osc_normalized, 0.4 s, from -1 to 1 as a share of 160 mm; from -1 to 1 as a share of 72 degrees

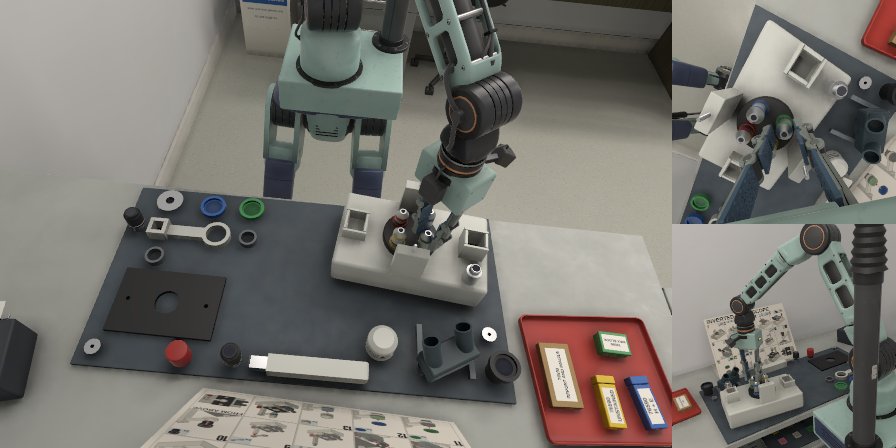R 435 216 144, 0 0 -100, 75 66 0, 31. Base. Camera 862 56 767, -56 -1 -83, -9 99 5

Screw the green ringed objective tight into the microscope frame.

[0.002, -0.003, 0.001, -0.002, -0.007, 0.608, 0.72, 0.000, 0.000, 0.000]
